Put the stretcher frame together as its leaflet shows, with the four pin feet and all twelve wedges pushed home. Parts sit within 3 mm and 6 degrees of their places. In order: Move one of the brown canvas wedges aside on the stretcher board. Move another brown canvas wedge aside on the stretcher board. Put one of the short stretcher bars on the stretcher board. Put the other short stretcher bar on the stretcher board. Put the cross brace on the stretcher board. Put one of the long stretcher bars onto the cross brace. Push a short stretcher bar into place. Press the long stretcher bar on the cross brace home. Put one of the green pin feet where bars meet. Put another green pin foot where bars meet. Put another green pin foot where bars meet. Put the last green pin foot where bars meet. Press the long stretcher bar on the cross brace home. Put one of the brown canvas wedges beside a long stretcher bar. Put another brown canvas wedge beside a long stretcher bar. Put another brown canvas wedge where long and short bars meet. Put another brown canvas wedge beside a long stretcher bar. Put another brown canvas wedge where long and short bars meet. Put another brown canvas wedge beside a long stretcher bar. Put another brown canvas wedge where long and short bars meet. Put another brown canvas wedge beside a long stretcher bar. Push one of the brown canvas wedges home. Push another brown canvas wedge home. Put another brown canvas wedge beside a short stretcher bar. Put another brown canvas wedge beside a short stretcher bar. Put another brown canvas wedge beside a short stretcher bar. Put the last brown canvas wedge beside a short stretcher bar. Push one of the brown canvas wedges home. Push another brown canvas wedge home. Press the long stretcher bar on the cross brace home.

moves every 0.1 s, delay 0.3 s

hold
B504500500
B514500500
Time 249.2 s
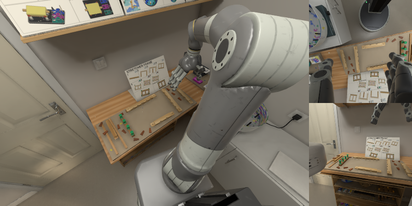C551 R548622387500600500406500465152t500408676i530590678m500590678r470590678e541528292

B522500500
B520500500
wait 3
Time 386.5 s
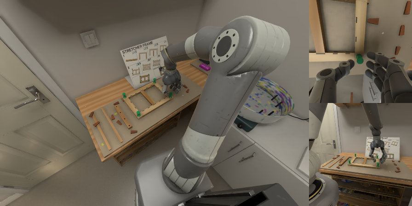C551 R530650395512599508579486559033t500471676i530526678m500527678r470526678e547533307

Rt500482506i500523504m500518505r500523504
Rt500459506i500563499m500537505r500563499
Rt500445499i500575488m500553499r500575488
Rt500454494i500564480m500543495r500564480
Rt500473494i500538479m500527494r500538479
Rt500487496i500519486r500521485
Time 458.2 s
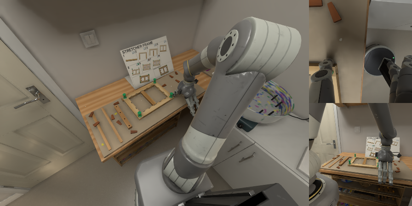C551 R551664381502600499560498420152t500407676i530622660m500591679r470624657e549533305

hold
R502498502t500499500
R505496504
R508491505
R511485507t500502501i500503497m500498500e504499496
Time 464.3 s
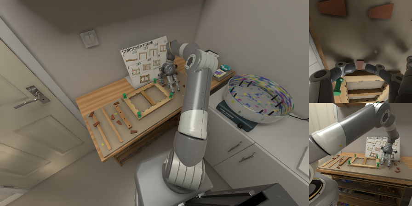C551 R522669429485596476563491423024t500475658i530624657m500523660r470622659e548573353

Rt500504500m500496500r500503498
Rt500505500m500495500
Rm500495500
Rt500504500m500495500
Rm500495500
Rt500503500m500495500
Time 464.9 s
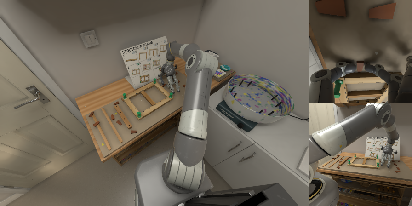C551 R522669430485596476563491423019t500478658i530624657m500520660r470623658e548574353

Rt500499500m500499499
Rt500501498i500496503m500496497r500496503
Ri500493506r500493506
Rt500502499i500493506m500496498r500493506
Ri500494505r500493505
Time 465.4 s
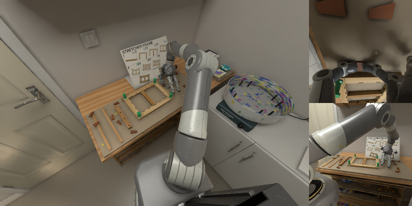C551 R522669430485596476563491423012t500480658i530624657m500515661r470625657e548574353

Ri500492506r500492506
Ri500493505r500493505
Ri500494504r500494504
R500497500
R500494500
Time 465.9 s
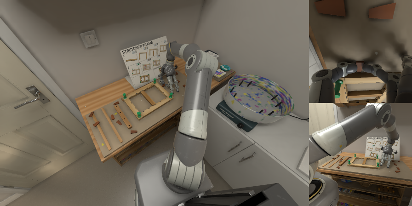C551 R522669430485596476563491423012t500480658i530615665m500515660r470614665e548574353

R500485500
R499476498500499500500
R496471494500495499500
R492473488501490498500
R484481478502481498500
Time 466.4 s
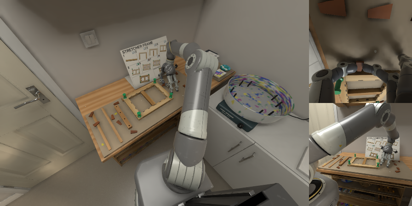C551 R522666430485596476563491423012t500480658i530609669m500515660r470608669e548572352

R477490468503472497500e492472480
R472496461504466496500e492470476
R471498458505464496500
R471499457505464497500
R472499458505465498500
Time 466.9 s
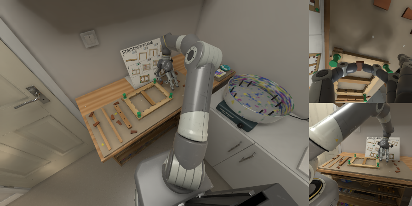C551 R515655420495597477582491443012t500480658i530609669m500515660r470608669e544560344

R472499458505465499500e494474468
R472500457506464500500e495476467
R474502459505466501500e495478468
R476506463504469501500e495483472
R481512470504474502500e497489481
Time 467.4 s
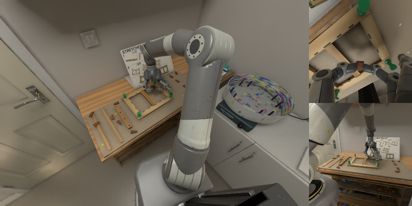C551 R499655395513599493598488514012t500480658i530609669m500515660r470608669e538541324

R486517477503481502500e499495490
R491515485501488502500
R494511491500493501500
R497506496
R499503499
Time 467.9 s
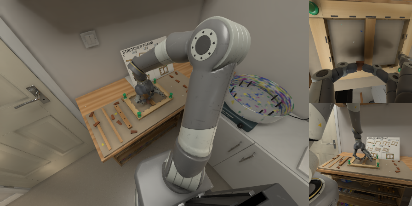C551 R488661378511599507580487559012t500480658i530609669m500515660r470608669e536536315

R500501500500500501500
hold
hold
hold
R501502499500498500500
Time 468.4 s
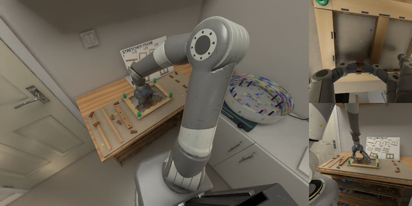C551 R487663376510599507577488562012t500480658i530609669m500515660r470608669e537536315

R502504498500497500500
R503505496500496500500
R504506495500496499500
R504504495
R504502495500499500500
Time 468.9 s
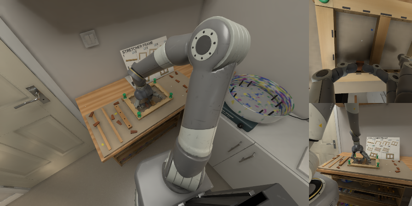C551 R487664376509599508576488564012t500480658i530609669m500515660r470608669e537536315

R504502495
R503501496
Rt500503498i500499501m500497499
hold
hold
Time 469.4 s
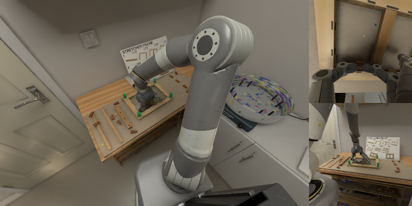C551 R489666373509599508573487567012t500480658i530609669m500515660r470608669e537535314

Rt500501500m500498500
Rt500500501i500501499m500500499
R500499500t500498500m500501499
R500498500t500496500m500503500
R501497502500499500500t500494500i500503498m500507500r500503498
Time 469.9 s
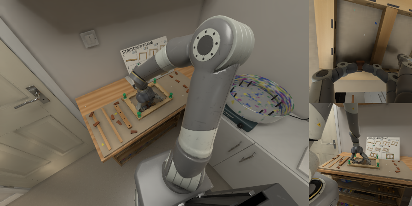C551 R490666373509599508573488567012t500480657i530608670m500515661r470608669e537535313

R503496505500496500500t500496500i500509494r500509494
R507491511500491499500t500498500i500511492r500512492
R512486519499485499500i500510492m500502500r500511492
R518485527498478498500i500507494r500507494e517505506
R523486535498473498500
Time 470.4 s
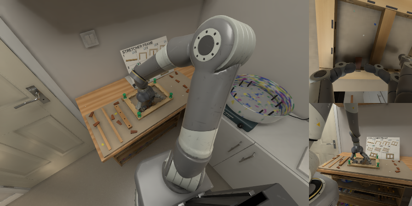C551 R490665374509599508571488569022t500475658i530613667m500520660r470612667e538535313

R527491541498468497500i500503498r500504497
R529496545499464496500
R530500547499462496500r500503497e524520523
R531500548500462496500e525522523
R532500548501462496500
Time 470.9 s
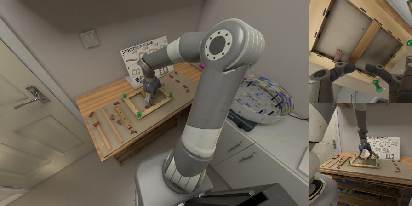C551 R502658393509599510526488596024t500475658i530624657m500522660r470623659e548540319

R531500547501461496500
R530500547502462496500
R530500546503463496500
R529500544503464496500e523527516
R527499542504466497500e524530516
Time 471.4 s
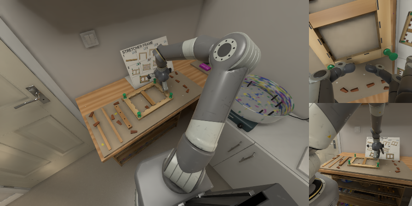C551 R517658417506599514461489591024t500475658i530625657m500522660r470625657e559550329

R527500541504468498500e519529514
R526500539504469498500e514528514
R525500538504469498500
R524503537504470499500
R523505536504471499500
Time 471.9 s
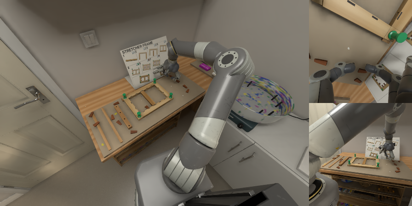C551 R534657443498598522409490541024t500475658i530625657m500522660r470625657e571568340

R521508534504473499500
R519512529503477500500
R514512521503483500500
R509509514502489499500
R504504508502495499500
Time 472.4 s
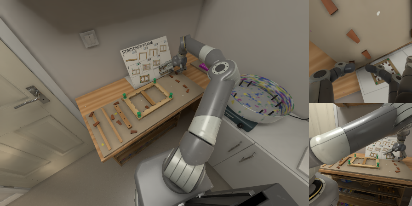C551 R546660463487596523401490487024t500475658i530625657m500522660r470625657e571587351

hold
R501500501500500500500
R500499500500500500500
hold
hold
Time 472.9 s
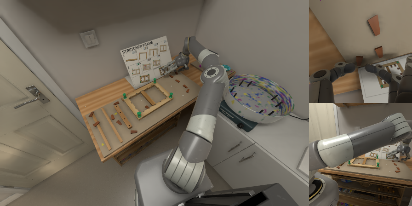C551 R550664468484596523404490473024t500475658i530625657m500522660r470625657e569592354

R500500500
hold
hold
R500502499
R500505499500501500500
R500510500
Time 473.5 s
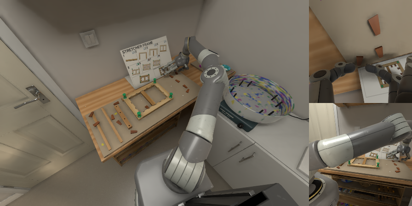C551 R550664468484596523404490473024t500475658i530625657m500522660r470625657e569592354

R499513500500501500500
R499511500500501500500
R500506500
hold
hold
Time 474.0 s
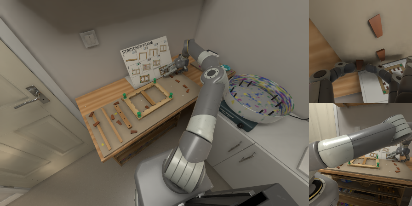C551 R550668468484596523404490474024t500475658i530625657m500522660r470625657e570593354

Rt500503500m500498500
Rt500505500m500495500
Rt500505500
Rt500504500m500495500
Rt500503500m500495500
Rt500503500m500495500
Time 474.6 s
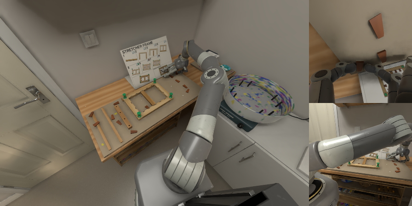C551 R550669468484596524404490474018t500478658i530625657m500519660r470625657e570594354

Rt500499500m500499500
Rt500501499i500498502m500497498r500498502
Ri500495504r500493506
Rt500503499i500494505m500496498r500493506
Ri500494505r500492506
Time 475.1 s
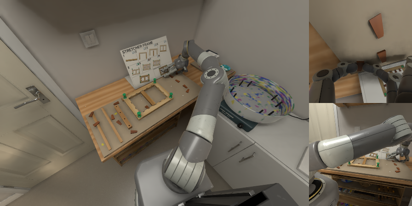C551 R550669468484596524404490474012t500480658i530625657m500515661r470624657e570594354

Ri500493506r500493505
Rr500493505
Ri500497502r500492505
R499499499i500501499r500492505
R497497497
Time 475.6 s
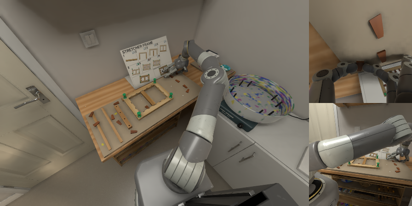C551 R550669468484596524404490474012t500480658i530615666m500515660r470616664e570594354

R491490492499499499500i500498501e503493496
R485483486498498499500
R480478480497497499500
R477474477496495500500i500496502
R476473476496495500500
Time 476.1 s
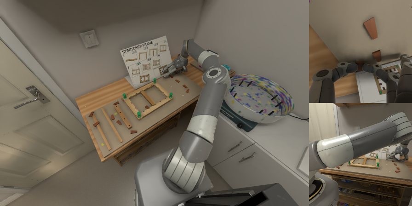C551 R547666466484596523404490473012t500480658i530613666m500515660r470608669e571592353

R475474475496496499500
R472479472496495499500
R468486469495494499500
R466492467495494499500e497485493
R464497465494493499500e498489494
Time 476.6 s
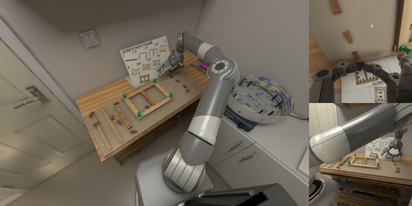C551 R534653453484597516406490466012t500480658i530608669m500515660r470608669e571579347

R463500464494493499500
R462500464495493499500
R462500463495493499500
R463501463494493498500
R466506467495494498500e490495501
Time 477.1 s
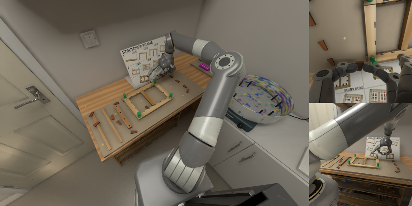C551 R515650433485599505411489455012t500480658i530608669m500515660r470608669e569570342

R470511472496495499500e493500504
R478519477496496499500e495505506
R483525483497496499500
R487523488498497500500
R491516492
